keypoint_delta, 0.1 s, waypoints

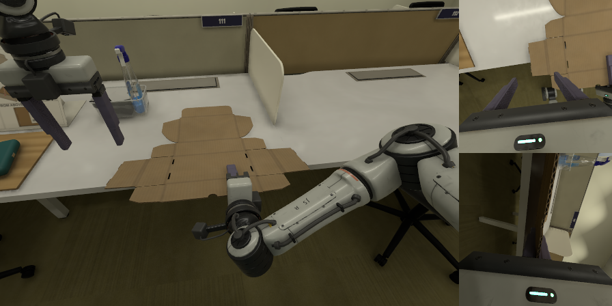R 5 432 372, -11 32 94, -4 -95 32, 3. L -296 292 337, 0 100 0, 99 0 13, 100. Base. Camera 1224, 0 70 71, 100 0 0

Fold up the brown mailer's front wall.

R500459500500536478500548482 L500501501499501500499500500 B500500500
